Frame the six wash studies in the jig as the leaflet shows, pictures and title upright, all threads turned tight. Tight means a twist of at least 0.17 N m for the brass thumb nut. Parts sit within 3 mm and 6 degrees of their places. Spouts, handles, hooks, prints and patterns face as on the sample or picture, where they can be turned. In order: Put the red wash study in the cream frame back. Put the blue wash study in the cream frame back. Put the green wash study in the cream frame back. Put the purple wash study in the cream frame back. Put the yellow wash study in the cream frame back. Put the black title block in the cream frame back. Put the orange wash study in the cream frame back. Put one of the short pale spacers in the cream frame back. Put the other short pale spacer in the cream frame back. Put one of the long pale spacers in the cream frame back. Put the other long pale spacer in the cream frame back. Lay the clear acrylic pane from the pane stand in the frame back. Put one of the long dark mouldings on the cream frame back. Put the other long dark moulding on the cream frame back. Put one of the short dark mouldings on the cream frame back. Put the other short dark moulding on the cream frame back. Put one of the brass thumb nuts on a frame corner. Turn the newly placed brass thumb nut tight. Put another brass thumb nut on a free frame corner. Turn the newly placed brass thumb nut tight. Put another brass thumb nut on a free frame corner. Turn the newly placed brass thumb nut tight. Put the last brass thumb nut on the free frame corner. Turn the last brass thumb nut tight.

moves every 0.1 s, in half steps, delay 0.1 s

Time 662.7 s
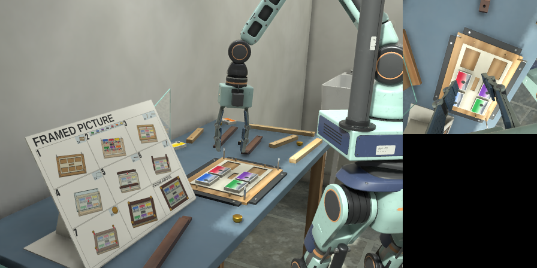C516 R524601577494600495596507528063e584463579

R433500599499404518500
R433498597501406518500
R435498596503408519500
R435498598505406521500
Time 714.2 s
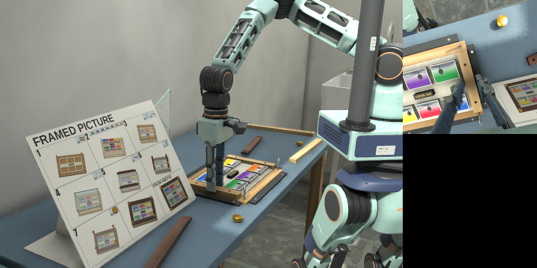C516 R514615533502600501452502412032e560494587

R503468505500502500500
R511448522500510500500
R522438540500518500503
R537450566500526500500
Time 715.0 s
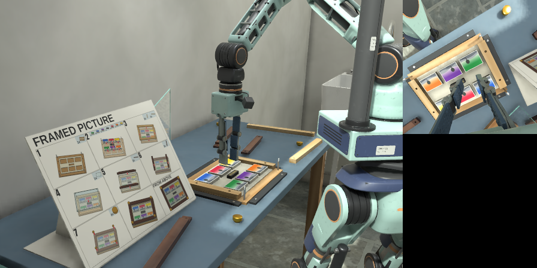C516 R528601555501600500427501432035e583475598

R575502606500544498500
R576500604500542498500
R578500601502542498500
R580500599502542498500
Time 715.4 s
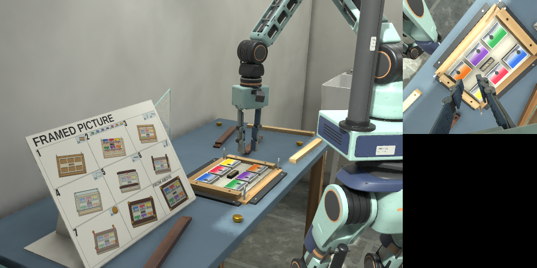C516 R545601578501600500409501459035e601466603

R582500599500542500500
R585500597500542500500
R587502596502544498500
R589502592502544498500
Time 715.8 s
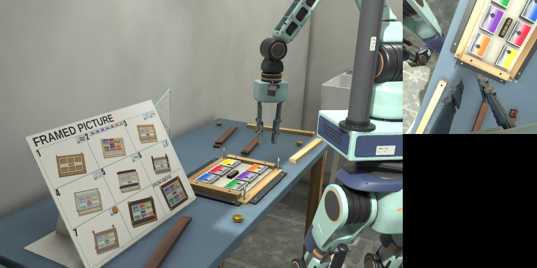C516 R563601599500600500400500491035e619461604

R590500590502542500500
R594498591500542500500
R594500587500542498500
R593504581500542498500
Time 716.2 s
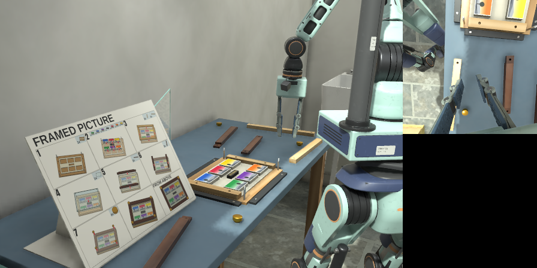C516 R584601619500600499403500523035e634459603

R588510574502540498500
R572524559502534500500
R554538542500526500500
R531536525500514498500
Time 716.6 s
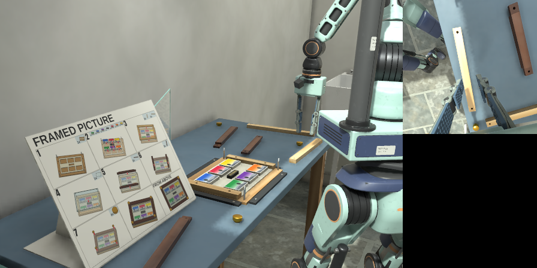C516 R602605633499600499413500550035e642462607

R513524510502506498500
R502512502e497506510
hold
hold
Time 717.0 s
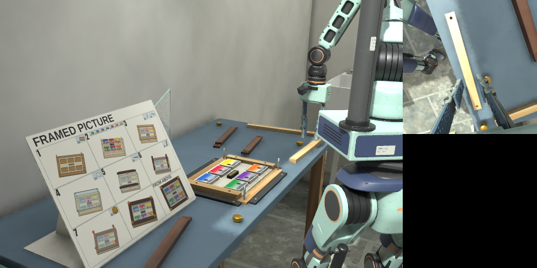C516 R605610635500600500416500554035e642464609

hold
hold
hold
R501506496
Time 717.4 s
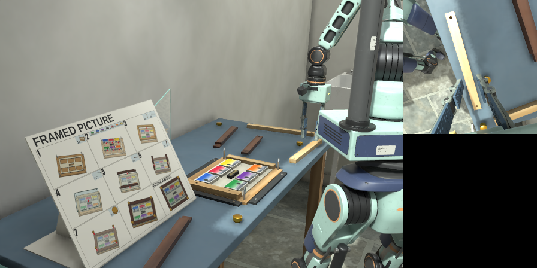C516 R605610635500600500415500553035e642464609

R501516492
R501530494
R500536498
R500530500
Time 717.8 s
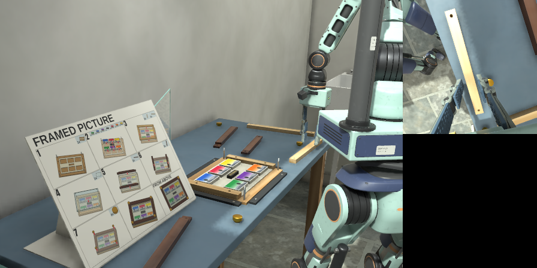C516 R605615634500600500415500553035e639467613

R500520500
R500510500
hold
hold
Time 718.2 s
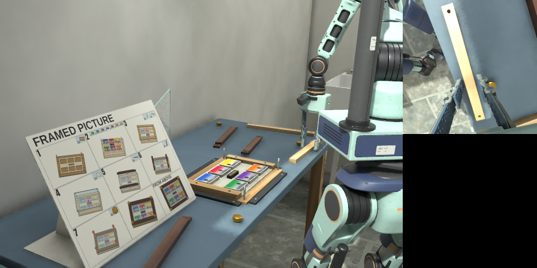C516 R605618634500600500415500553035e637469615

R500500500500500500477
hold
hold
hold
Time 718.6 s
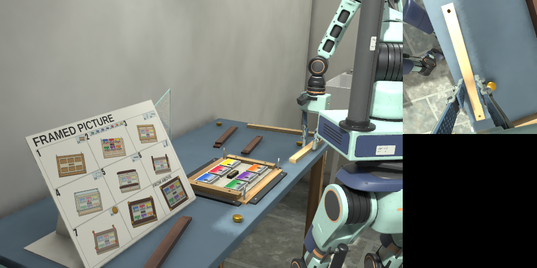C516 R605618634500600500415500553024e637469615

hold
hold
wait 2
R500484500
R498466500
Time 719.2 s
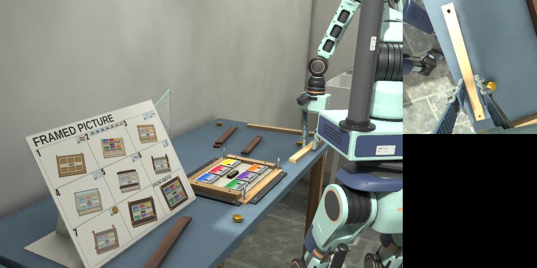C516 R605618634500600500415500553023e638468614

R485442492
R468424483
R444428469500498500500
R422446454
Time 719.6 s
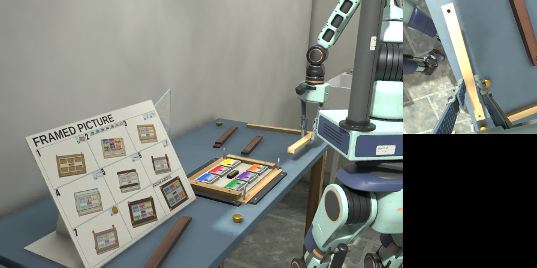C516 R600604632500600501415500553023e639460603

R406472440498498500500
R402490427498498500500
R407500417
R413500408500498500500
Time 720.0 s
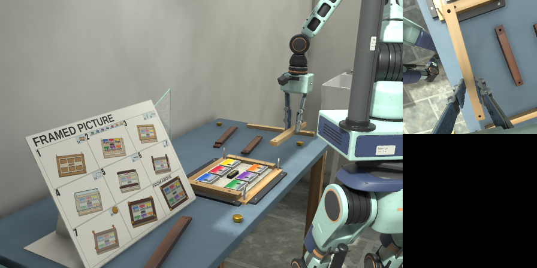C516 R580599618501600501415500552023e626457600

R423500404
R432500397500498502500
R441500390
R451500383498498500500
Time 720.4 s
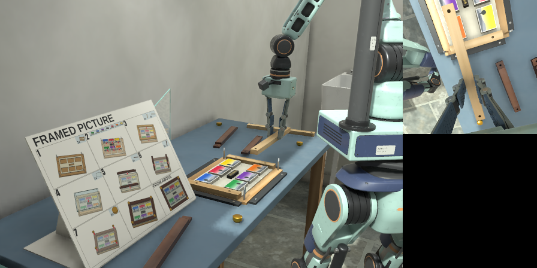C516 R563599596500600502414499551023e611457593

R463500381498498500500
R471502380
R482502388498498502500
R488504401498498500500
